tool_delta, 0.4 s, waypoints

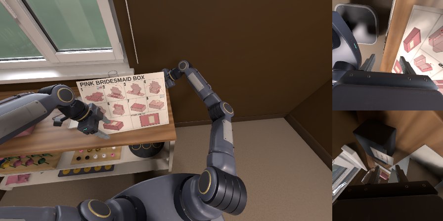R -68 510 633, -79 61 3, 42 58 -70, 44. L -262 470 284, 30 95 7, -25 0 97, 70. Base. Head -14 50. Camera 621, 0 77 64, 100 0 0

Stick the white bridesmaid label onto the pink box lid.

R510501533 L500500500500500500501
